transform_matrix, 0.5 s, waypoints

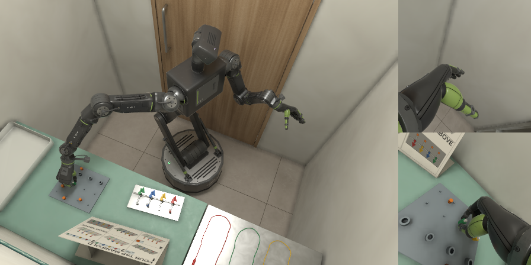R -56 -805 61, 0 -1 -100, 52 -85 1, 2, tips 15 35 124, 17 58 125, 7 45 63, -10 41 56, -22 41 51. L 520 278 184, 82 -29 -49, -29 -95 9, 96, tips 15 12 123, 21 -106 124, 4 -106 125, -13 -107 122, -28 -104 102. Base. Camera 757 -723 1542, -35 36 -86, 68 73 3
right matrix: 0.852 0.523 -0.002 -0.056 0.523 -0.852 -0.010 -0.805 -0.007 0.007 -1.000 0.061; gripper: 0.002; thumb: 0.015 0.035 0.124; index: 0.017 0.058 0.125; middle: 0.007 0.045 0.063; ring: -0.010 0.041 0.056; little: -0.022 0.041 0.051
left matrix: 0.497 -0.289 0.819 0.520 -0.069 -0.953 -0.294 0.278 0.865 0.090 -0.493 0.184; gripper: 0.096; thumb: 0.015 0.012 0.123; index: 0.021 -0.106 0.124; middle: 0.004 -0.106 0.125; ring: -0.013 -0.107 0.122; little: -0.028 -0.104 0.102
base: 0.000 0.000 0.000

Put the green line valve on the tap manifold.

right matrix: 0.892 0.452 0.006 0.039 0.452 -0.891 -0.027 -0.748 -0.007 0.027 -1.000 0.081; gripper: 0.000; thumb: 0.017 0.052 0.118; index: 0.018 0.042 0.119; middle: 0.007 0.044 0.064; ring: -0.010 0.043 0.055; little: -0.022 0.042 0.051
left matrix: 0.497 -0.286 0.819 0.520 -0.066 -0.954 -0.293 0.278 0.865 0.091 -0.493 0.184
